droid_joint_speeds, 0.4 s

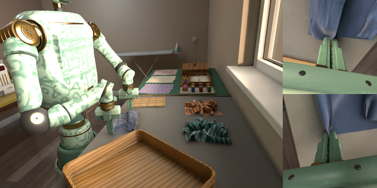R joints 23 27 -59 117 74 -126 3, 291 -111 19, 0 -1 -100, 96 29 0, 2. L joints 27 34 -61 119 77 -121 28, 301 142 24, -1 1 -100, -98 -20 1, 3. Torso joints 369. Base. Camera 670 -792 454, -28 90 -33, 96 27 -8

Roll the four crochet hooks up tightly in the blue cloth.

[0.00, 0.00, 0.00, 0.00, 0.00, 0.00, 0.00, 1.00, -0.05, -0.02, 0.04, 0.00, -0.03, -0.01, -0.02, 0.87, 0.001, 0.000, 0.000, 0.000]
